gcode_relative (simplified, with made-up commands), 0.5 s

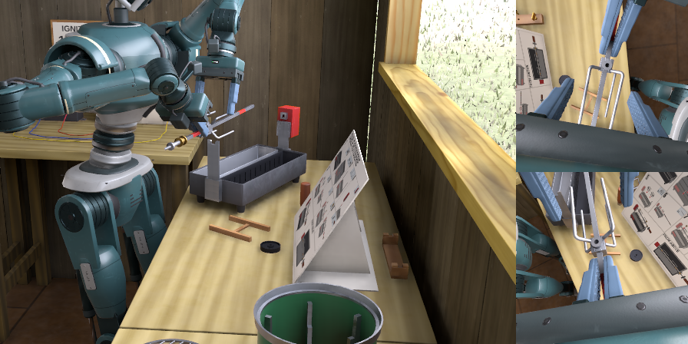R 363 -195 313, 7 71 -70, 100 0 9, 7. L 362 -123 351, 3 -34 -94, -100 1 -4, 76. Base. Camera 1052 -1533 705, -36 88 -31, 92 38 2

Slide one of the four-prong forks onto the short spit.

T1 G91 G1 X0.0 Y0.0 Z0.0 A0.0 B0.0 C0.0 S0.4
T2 G91 G1 X-0.4 Y0.2 Z11.7
